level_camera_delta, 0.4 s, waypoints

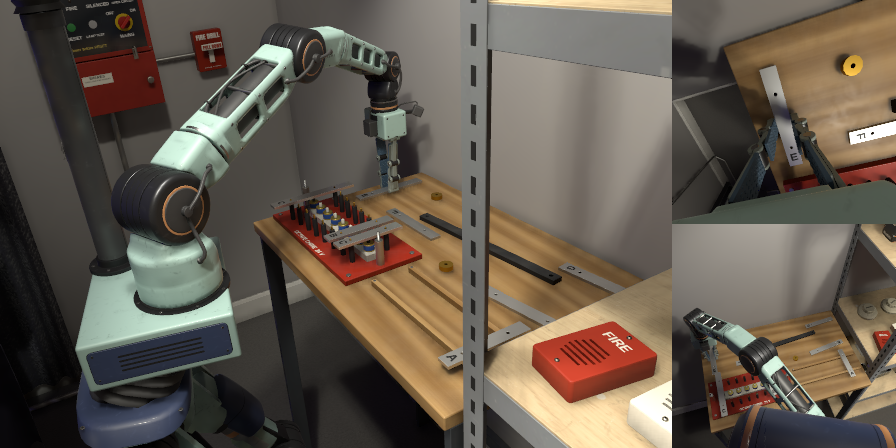R 76 551 1347, 0 100 0, 45 0 -89, 24. Base. Camera 577, -4 44 90, 99 10 0

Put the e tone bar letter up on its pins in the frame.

R491433489500500500492
